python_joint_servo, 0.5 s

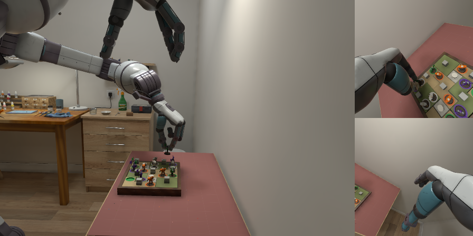R joints 83 43 -27 123 54 -114 45, 653 -234 1214, 0 0 -100, 100 0 0, 119, tips 21 -14 152, 30 130 154, 6 130 155. L joints 94 50 -85 111 50 -64 53, 708 143 896, -8 2 -100, -96 26 8, 0, tips 21 -43 153, 25 -68 155, 9 -54 87. Torso joints 474. Base. Camera 726 -764 1181, 1 98 -19, 100 -1 3
right.servo_j([1.444, 0.755, -0.469, 2.147, 0.940, -1.993, 0.793])
right.gripper.move(0.119)
right.move_thumb(0.021, -0.014, 0.152)
right.move_index(0.030, 0.130, 0.154)
right.move_middle(0.006, 0.130, 0.155)
left.servo_j([1.646, 0.878, -1.479, 1.943, 0.869, -1.116, 0.917])
left.gripper.move(0.000)
left.move_thumb(0.021, -0.043, 0.153)
left.move_index(0.025, -0.068, 0.155)
left.move_middle(0.009, -0.054, 0.087)
torso.move(0.474)
base.move(0.000, 0.000, 0.000)

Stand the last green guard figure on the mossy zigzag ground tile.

right.servo_j([1.447, 0.755, -0.468, 2.147, 0.941, -1.993, 0.793])
left.servo_j([1.666, 0.824, -1.516, 2.031, 1.042, -1.102, 0.628])
left.move_thumb(0.021, -0.045, 0.152)
left.move_index(0.025, -0.065, 0.154)
left.move_middle(0.009, -0.054, 0.088)
